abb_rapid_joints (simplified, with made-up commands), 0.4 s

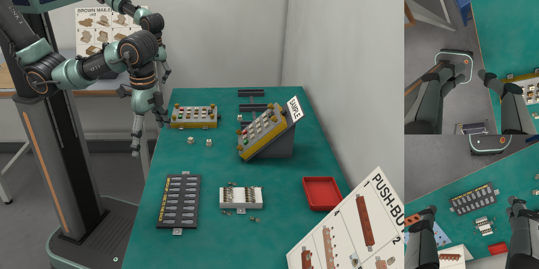R joints 14 -6 100 -7 -114 -91, 476 -203 201, 0 0 -100, 0 100 0, 126, tips 0 -75 146, 12 74 147, -12 74 147. L joints -46 36 128 25 -76 -156, 190 329 103, 0 0 -100, 100 5 0, 22, tips 0 20 146, 12 -19 147, -12 -19 147. Torso joints 889. Base. Camera 912 -831 679, -35 77 -54, 92 39 -4
T_ROB_R: MoveAbsJ [13.6,-6.4,100.3,-6.8,-113.9,-91.2], v10, fine, tool0;
T_ROB_R: g_MoveTo 126.1;
T_ROB_R: Set_thumb [0.0,-74.9,145.6];
T_ROB_R: Set_index [11.5,73.6,146.7];
T_ROB_R: Set_middle [-11.5,73.6,146.7];
T_ROB_L: MoveAbsJ [-46.3,36.4,127.5,24.9,-76.5,-155.6], v10, fine, tool0;
T_ROB_L: g_MoveTo 22.3;
T_ROB_L: Set_thumb [0.0,20.3,145.7];
T_ROB_L: Set_index [11.5,-19.1,146.8];
T_ROB_L: Set_middle [-11.5,-19.1,146.8];
Set_torso [889.4];
Set_base [0.0,0.0,0.0];

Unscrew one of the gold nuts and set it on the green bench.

T_ROB_R: MoveAbsJ [13.3,-6.7,100.9,-7.2,-114.1,-91.4], v300, fine, tool0;
T_ROB_L: MoveAbsJ [-46.8,36.9,127.7,25.0,-75.8,-155.2], v300, fine, tool0;
T_ROB_L: g_MoveTo 22.4;
T_ROB_L: Set_thumb [0.0,20.3,145.9];
T_ROB_L: Set_index [11.5,-19.0,147.0];
T_ROB_L: Set_middle [-11.5,-19.0,147.0];
Set_base [40.8,-20.4,-10.9];
